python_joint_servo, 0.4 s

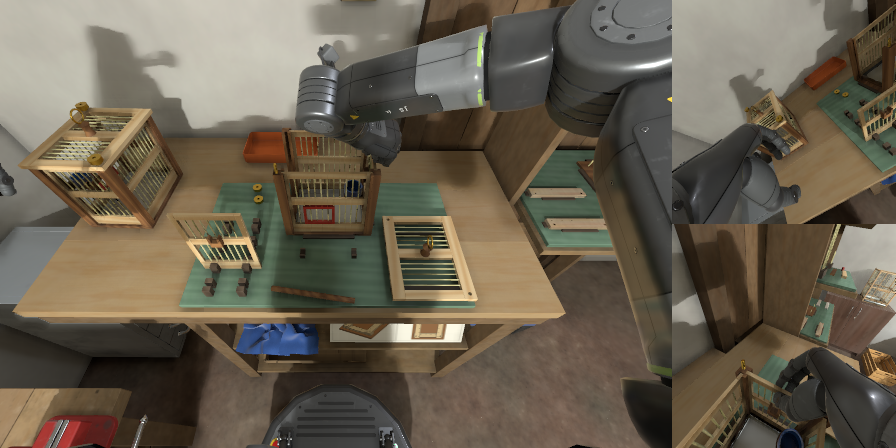R joints 113 5 -119 82 -101 94 -14, 567 -73 1028, 44 3 -90, 11 -99 2, 3, tips 16 40 124, 22 59 124, 3 57 122, -10 40 66, -21 39 60. L joints 105 103 -75 119 91 -80 16, 330 470 1122, 0 -1 -100, -100 0 0, 45, tips 15 -17 125, 24 -77 126, 6 -77 126, -10 -40 66, -21 -39 59. Torso joints 311. Base. Head 0 50. Camera 81 3 1396, 62 0 -78, 0 -100 0
right.servo_j([1.968, 0.083, -2.080, 1.436, -1.766, 1.637, -0.251])
right.gripper.move(0.003)
right.move_thumb(0.016, 0.040, 0.124)
right.move_index(0.022, 0.059, 0.124)
right.move_middle(0.003, 0.057, 0.122)
right.move_ring(-0.010, 0.040, 0.066)
right.move_little(-0.021, 0.039, 0.060)
left.servo_j([1.838, 1.806, -1.317, 2.074, 1.584, -1.398, 0.282])
left.gripper.move(0.045)
left.move_thumb(0.015, -0.017, 0.125)
left.move_index(0.024, -0.077, 0.126)
left.move_middle(0.006, -0.077, 0.126)
left.move_ring(-0.010, -0.040, 0.066)
left.move_little(-0.021, -0.039, 0.059)
torso.move(0.311)
base.move(0.000, 0.000, 0.000)
head.move(0.001, 0.874)

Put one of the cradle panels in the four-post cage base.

right.servo_j([2.030, 0.096, -2.043, 1.427, -1.729, 1.676, -0.307])
right.gripper.move(0.012)
right.move_thumb(0.016, 0.034, 0.124)
right.move_index(0.022, 0.062, 0.125)
right.move_middle(0.003, 0.062, 0.123)
right.move_little(-0.022, 0.039, 0.060)
left.move_thumb(0.015, -0.016, 0.125)
left.move_ring(-0.010, -0.040, 0.067)
